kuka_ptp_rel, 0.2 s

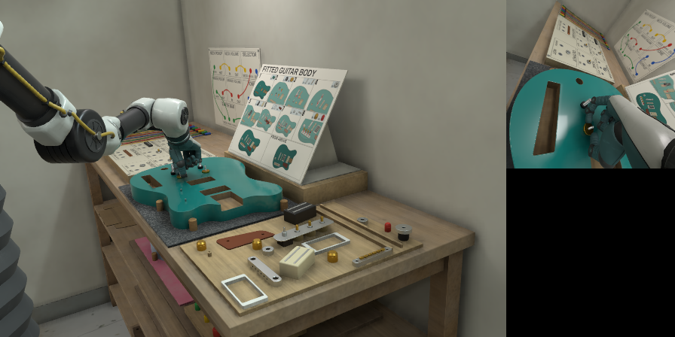R joints 39 1 54 8 -56 -13, 648 -223 892, 0 0 -100, 99 17 0, 2, tips 7 35 106, 28 59 108, 7 45 75, -10 41 67, -21 40 60. Torso joints 457. Base. Camera -462 -683 1272, 93 22 -30, 21 -98 -7

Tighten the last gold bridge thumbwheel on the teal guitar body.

PTP_REL {A1 0.02, A2 0.02, A3 -0.09, A4 0.03, A5 0.06, A6 -0.02}
GRIP(0.0)
SET_thumb({thumb_x 2.8, thumb_y -0.7, thumb_z 0.2})
SET_index({index_x -1.5, index_y 0.2, index_z -0.3})
